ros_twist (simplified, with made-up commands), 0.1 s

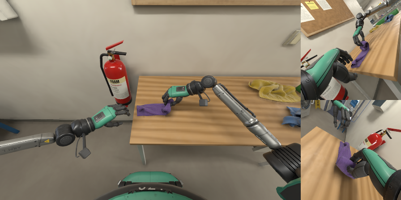R 473 -106 881, 5 18 -98, 23 96 18, 7, tips 16 41 122, 21 62 125, 4 64 125, -13 60 122, -27 61 109. L 382 130 885, 38 -47 -79, -51 61 -61, 44, tips 15 -18 124, 21 -77 125, 4 -76 125, -12 -77 121, -27 -78 109. Base. Head 0 43. Camera 126 0 1316, 66 0 -75, 0 -100 0

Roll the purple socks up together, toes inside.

right_twist: {linear: {x: 0.006, y: 0.036, z: 0.021}, angular: {x: -0.58, y: 0.16, z: 0.21}}
right_gripper: {position: 0.000}
right_thumb: {thumb_x: -0.001, thumb_y: 0.011, thumb_z: -0.005}
right_index: {index_x: 0.000, index_y: 0.000, index_z: 0.000}
right_middle: {middle_x: 0.000, middle_y: 0.000, middle_z: 0.000}
right_ring: {ring_x: -0.001, ring_y: -0.014, ring_z: 0.002}
right_little: {little_x: 0.000, little_y: 0.000, little_z: 0.000}
left_twist: {linear: {x: 0.000, y: 0.000, z: 0.000}, angular: {x: 0.00, y: 0.00, z: 0.00}}
left_gripper: {position: 0.044}
left_thumb: {thumb_x: 0.000, thumb_y: 0.000, thumb_z: 0.000}
left_index: {index_x: 0.000, index_y: 0.000, index_z: 0.000}
left_middle: {middle_x: 0.000, middle_y: 0.000, middle_z: 0.000}
left_ring: {ring_x: 0.000, ring_y: 0.000, ring_z: 0.000}
left_little: {little_x: 0.000, little_y: 0.000, little_z: 0.000}
cmd_vel: {linear: {x: 0.000, y: 0.000}, angular: {z: 0.00}}
head: {pan: 0.00, tilt: 0.00}
